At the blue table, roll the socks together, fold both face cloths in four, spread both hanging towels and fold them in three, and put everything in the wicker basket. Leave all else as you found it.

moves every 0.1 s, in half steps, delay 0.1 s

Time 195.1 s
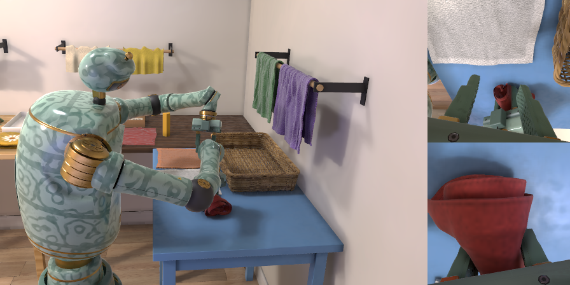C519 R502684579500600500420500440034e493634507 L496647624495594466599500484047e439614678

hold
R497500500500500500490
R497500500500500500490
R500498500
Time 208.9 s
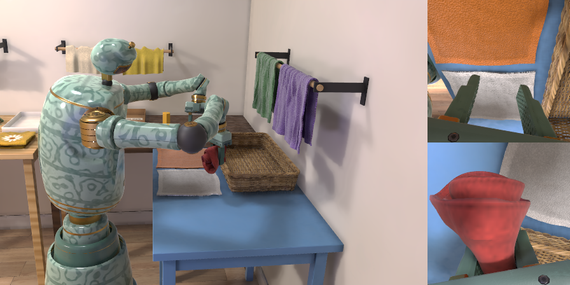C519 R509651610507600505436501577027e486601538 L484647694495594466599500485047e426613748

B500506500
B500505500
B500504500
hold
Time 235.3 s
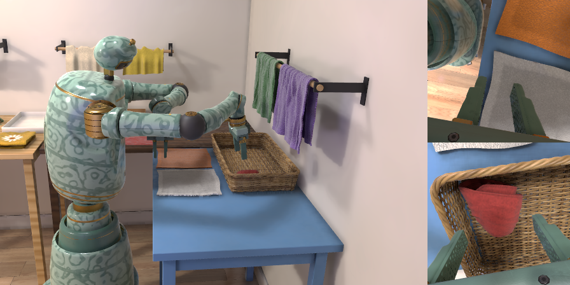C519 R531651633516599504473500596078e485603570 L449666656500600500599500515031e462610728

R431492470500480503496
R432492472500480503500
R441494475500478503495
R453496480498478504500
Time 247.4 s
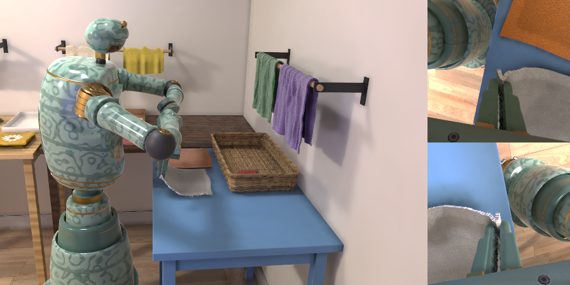C519 R455665606485599498402484485005e464607535 L449665657485599498598515515005e454606730

R487452498498500513500 L487454501499500511500
R487456498498500513500 L486456499498500513500
R486460496498500510500 L487458498498500513500
R487464498498500510500 L487464498499500511500
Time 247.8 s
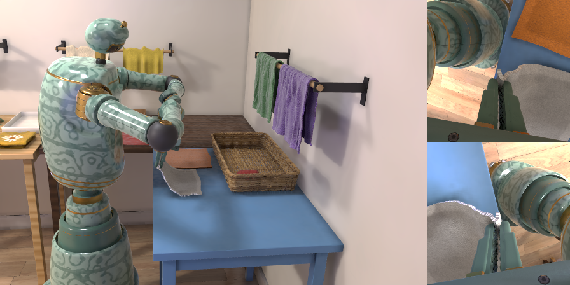C519 R452654606475597497404475485005e466599535 L446654657476597496596524515005e455599731

R487468498498500513500 L490468498499500511500
R490478498498500513500 L492478499499500511500
R493486498498500510500 L494486500498500510500
R497492500498498507500 L496492501498500507500
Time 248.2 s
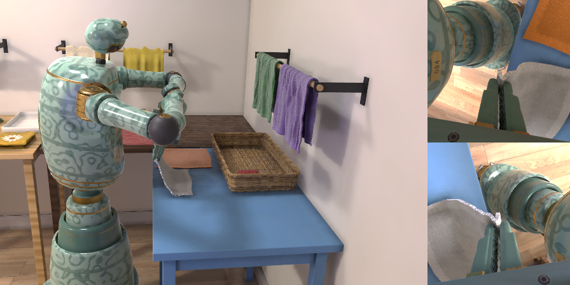C519 R450648606468595496406468486005e466595536 L445648656469595495594531515004e455596731

hold
R499500501
hold
hold
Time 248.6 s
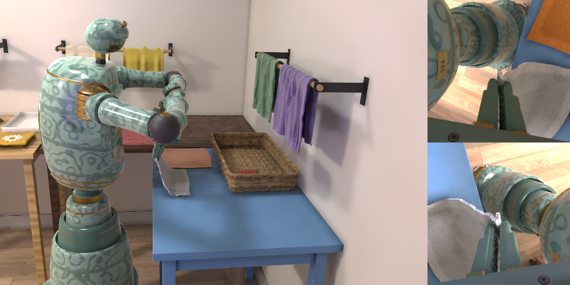C519 R450648606466594495407465485005e467595536 L445648656467594495593534515004e455596731

hold
R499500499
R497500497 L499502501
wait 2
R500500500
hold
R500504500499500501500 L500504500500500503500
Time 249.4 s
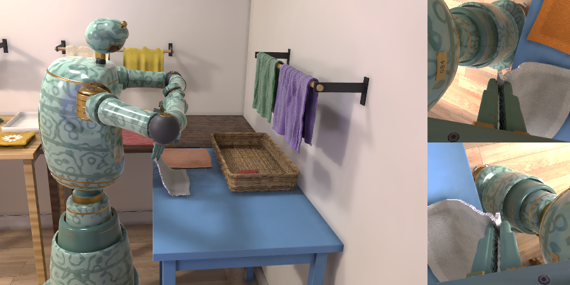C519 R450648606466594495407465485005e467595536 L444648656467594495593534515004e455597731

R501512499500500506500 L503512500500500506500
R507524499499500508500 L507524499499500508500
R513534499498500510500 L513534499499500508500
R517540501498500510500 L516540500498500510500
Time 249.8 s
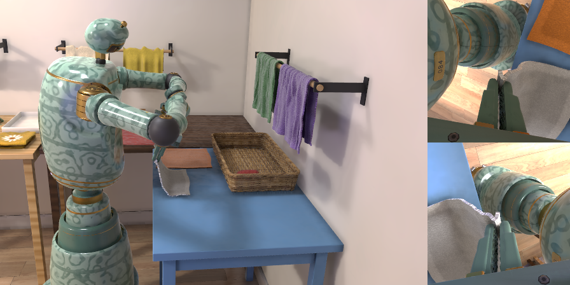C519 R451650605463593495409462485005e467597536 L445651656464593494592537515004e455599731

R520540501499500508500 L520540501498500510500
R521538503499500508500 L523538501498500510500
R524532503498500510500 L525532502499500511500
R528526505496500511500 L528526505499500511500
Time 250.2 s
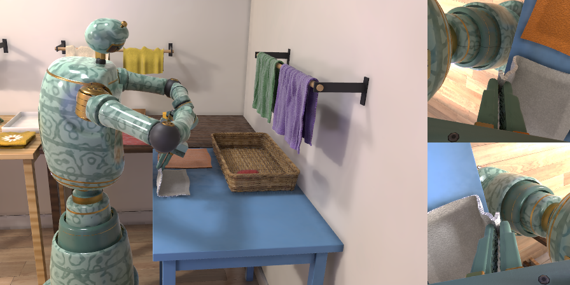C519 R455659606456589494412455486005e467603538 L449659656457590493589544514004e454606730

R532522503498500513500 L531522505498500513500
R534522505499500511500 L534522505498500513500
R534522505499500511500 L534522505499500511500
R534524505498500510500 L534524505498500510500
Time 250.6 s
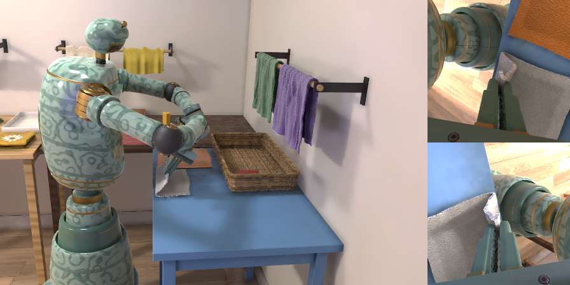C519 R462665607447584492417446486005e470607544 L457665658447585492584553513004e454610726

R534526505497502508500 L532528506498500510500
R531528505498500507500 L531528505499500508500
R529528506500500506500 L530530503500500506500
R528528505500500506500 L528528505500500506500
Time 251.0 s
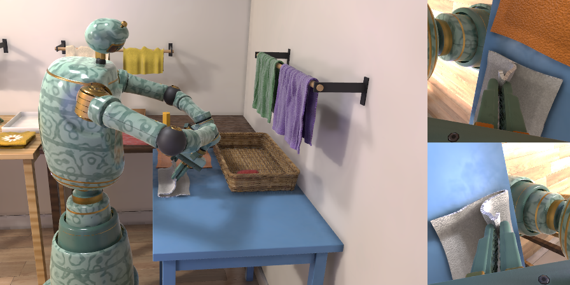C519 R469671608441580491421440487005e472610550 L464671659442581491580559513004e455614721

R525526504498500507500 L524526503498500507500
R521526503498500507500 L521524503498500507500
R518524503 L518524503
R515522502 L515524502
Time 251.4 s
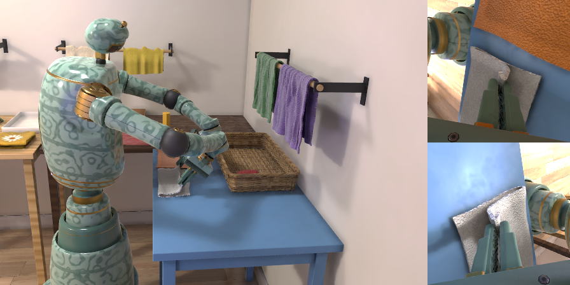C519 R474676609437577490424437488005e473612554 L468676659438578490577563512004e455616717

R513520502500500500500 L514522501500500500500
R510518502 L511518501
R508514501 L507512502501500501500
R506508500500500500500 L504506502
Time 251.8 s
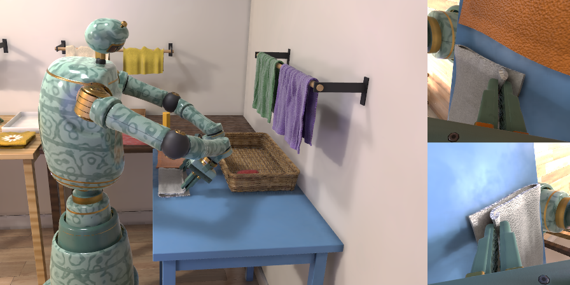C519 R477680609437577490424436488005e473615557 L472681660437577490576563512004e455618713

L500502500
hold
hold
hold
R497496500500500500503 L497498500499500499510
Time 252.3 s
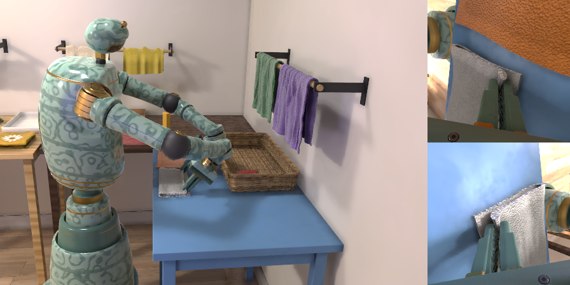C519 R477682609437577490424436488005e473616558 L472682660437577491576564512004e455619711

R496494501500500497508 L497496500499500499509
R494492500 L496494501500500497500
R494490500500500497507 L494494500500500497507
R496490501500500497500 L494494500500500497500
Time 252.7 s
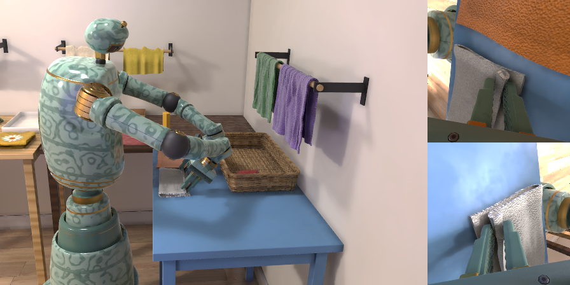C519 R477681609438578490423437488020e473615557 L472681660438578491577562512013e455618713

R496492501500500497500e496504493 L497494500500500497500
hold
R499498499 L499498499
hold
